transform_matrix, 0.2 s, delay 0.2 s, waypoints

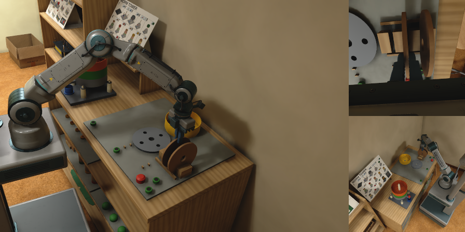R 583 -295 157, 0 0 -100, 16 -99 0, 7. Camera 21 -1099 942, 45 69 -57, 87 -48 11
matrix: 0.987 0.159 0.001 0.583 0.159 -0.987 0.003 -0.295 0.002 -0.003 -1.000 0.157; gripper: 0.007

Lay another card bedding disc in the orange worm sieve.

matrix: 0.989 0.147 -0.012 0.575 0.147 -0.985 0.086 -0.258 0.000 -0.087 -0.996 0.226; gripper: 0.000
